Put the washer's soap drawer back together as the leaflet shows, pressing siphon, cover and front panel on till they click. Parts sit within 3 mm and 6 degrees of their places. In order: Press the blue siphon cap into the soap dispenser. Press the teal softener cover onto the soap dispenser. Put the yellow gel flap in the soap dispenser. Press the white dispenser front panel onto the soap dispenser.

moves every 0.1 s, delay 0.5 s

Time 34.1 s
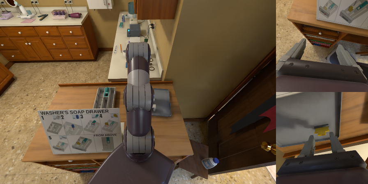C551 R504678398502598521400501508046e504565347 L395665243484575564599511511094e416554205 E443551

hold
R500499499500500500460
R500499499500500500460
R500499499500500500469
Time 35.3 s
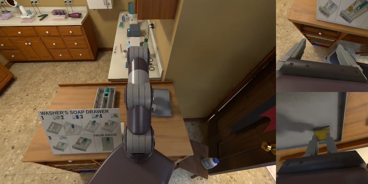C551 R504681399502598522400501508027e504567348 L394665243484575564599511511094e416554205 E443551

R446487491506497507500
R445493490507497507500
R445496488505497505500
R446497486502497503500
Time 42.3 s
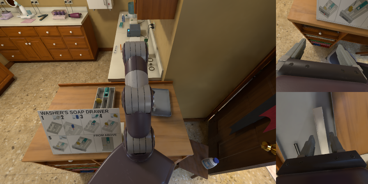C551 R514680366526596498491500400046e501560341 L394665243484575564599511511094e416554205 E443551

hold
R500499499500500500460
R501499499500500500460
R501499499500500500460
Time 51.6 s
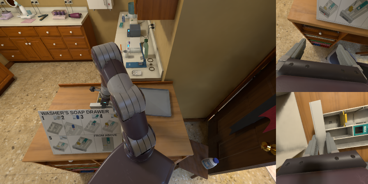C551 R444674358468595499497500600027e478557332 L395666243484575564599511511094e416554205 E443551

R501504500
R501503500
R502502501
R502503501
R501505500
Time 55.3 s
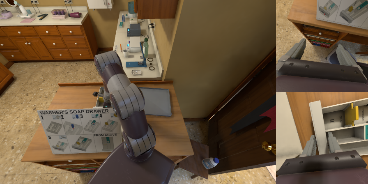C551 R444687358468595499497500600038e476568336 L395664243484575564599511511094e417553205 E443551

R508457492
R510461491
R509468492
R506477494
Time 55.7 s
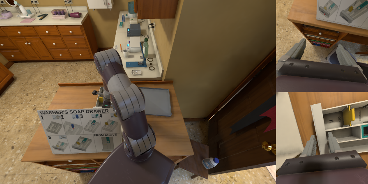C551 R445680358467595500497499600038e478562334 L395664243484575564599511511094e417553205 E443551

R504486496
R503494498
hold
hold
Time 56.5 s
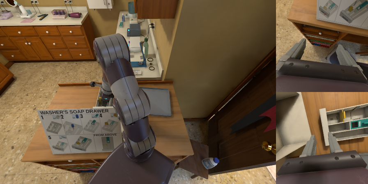C551 R449660355467595499497500600038e485546322 L395664243484575564599511511094e417553205 E443551

hold
hold
hold
hold
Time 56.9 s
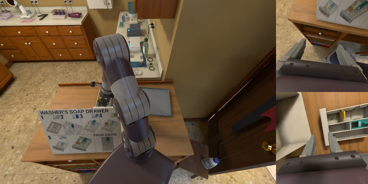C551 R449660355468595499497500600038e485546323 L395664243484575564599511511094e417553205 E443551

hold
hold
hold
hold
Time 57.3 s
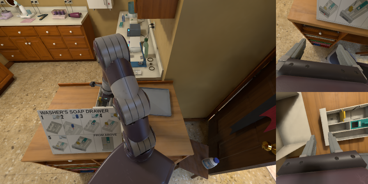C551 R449660355468595499497500600038e485546323 L395664243484575564599511511094e417553205 E443551

done
